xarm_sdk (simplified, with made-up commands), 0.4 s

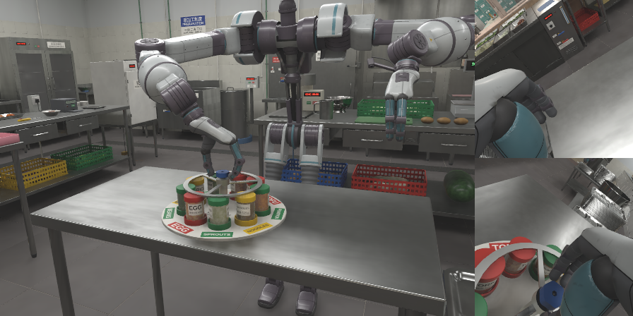R 724 -24 132, 1 0 -100, -6 100 0, 50, tips 21 23 153, 29 94 154, 6 93 154. L 578 440 249, 1 0 -100, -100 0 -1, 75, tips 21 -11 153, 30 -105 155, 6 -106 155. Base. Camera 1666 423 445, -89 -37 -25, -38 92 -3
right.set_servo_cartesian([724.0, -23.8, 132.3, 179.8, 0.6, -176.4])
right.set_gripper_position(357)
right.move_thumb(21.2, 23.0, 152.9)
right.move_index(29.4, 93.6, 154.4)
right.move_middle(6.1, 93.2, 154.2)
left.set_servo_cartesian([578.1, 439.6, 248.8, -179.7, 0.1, -90.1])
left.set_gripper_position(533)
left.move_thumb(20.9, -10.6, 153.5)
left.move_index(29.6, -105.4, 154.7)
left.move_middle(5.7, -105.7, 154.7)
base.move(0.0, 0.0, 0.0)

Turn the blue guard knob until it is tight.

right.set_servo_cartesian([724.3, -23.0, 131.0, 180.2, 0.3, -132.2])
right.set_gripper_position(359)
right.move_thumb(21.0, 23.1, 152.9)
right.move_index(29.4, 94.2, 154.9)
right.move_middle(6.1, 93.3, 154.1)
left.set_servo_cartesian([578.2, 439.7, 248.4, -179.7, 0.0, -90.1])
left.set_gripper_position(535)
left.move_thumb(21.0, -10.3, 153.4)
left.move_index(29.6, -105.6, 154.7)
left.move_middle(5.7, -105.9, 154.7)
base.move(0.0, -0.2, 0.0)
